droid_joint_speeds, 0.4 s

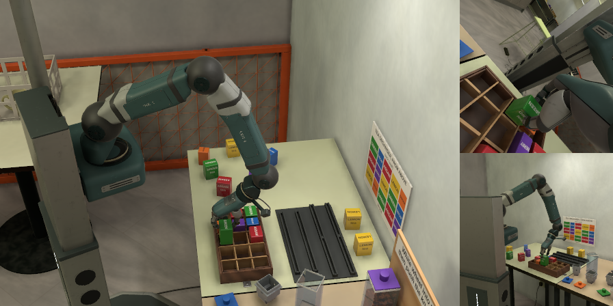R joints 35 54 105 60 161, 335 -199 114, 6 20 -98, -94 35 1, 22, tips 16 20 124, 15 71 126, 7 44 67. Torso joints 747. Base. Camera -216 -1348 1356, 36 71 -60, 89 -46 -2

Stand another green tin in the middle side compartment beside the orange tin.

[0.01, 0.19, -0.09, -0.10, -0.01, 0.93, 0.000, 0.000, 0.000, 0.000, 0.000, 0.000, 0.000, 0.000, 0.000, 0.000, 0.000, 0.000, 0.000]
